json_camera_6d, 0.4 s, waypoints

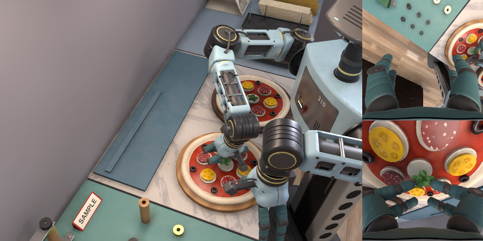R 126 107 1146, -15 40 90, -92 28 -28, 23, tips 19 -20 108, 19 20 109, -19 16 108, -19 -16 108. L 166 190 778, -2 68 74, -22 -72 66, 112, tips 19 66 131, 19 -66 131, -19 -66 131, -19 66 131. Base. Camera 964, 2 -68 -73
{"right": {"position": [0.126, 0.107, 1.146], "rotation": [0.370, 0.869, -0.329, -0.917, 0.285, -0.280], "gripper": 0.023, "thumb": [0.019, -0.020, 0.108], "index": [0.019, 0.020, 0.109], "middle": [-0.019, 0.016, 0.108], "ring": [-0.019, -0.016, 0.108]}, "left": {"position": [0.166, 0.190, 0.778], "rotation": [-0.976, 0.151, -0.159, -0.219, -0.720, 0.659], "gripper": 0.112, "thumb": [0.019, 0.066, 0.131], "index": [0.019, -0.066, 0.131], "middle": [-0.019, -0.066, 0.131], "ring": [-0.019, 0.066, 0.131]}, "base": [0.000, 0.000, 0.000]}

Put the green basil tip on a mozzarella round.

{"right": {"position": [0.121, 0.107, 1.142], "rotation": [0.565, 0.785, -0.253, -0.795, 0.436, -0.422], "gripper": 0.009, "thumb": [0.019, -0.018, 0.108], "index": [0.019, 0.017, 0.107], "middle": [-0.019, 0.016, 0.108], "ring": [-0.019, -0.016, 0.108]}, "left": {"position": [0.166, 0.190, 0.778], "rotation": [-0.976, 0.150, -0.160, -0.219, -0.719, 0.659], "gripper": 0.112, "thumb": [0.019, 0.066, 0.131], "index": [0.019, -0.066, 0.131], "middle": [-0.019, -0.066, 0.131], "ring": [-0.019, 0.066, 0.131]}, "base": [0.000, 0.000, 0.000]}
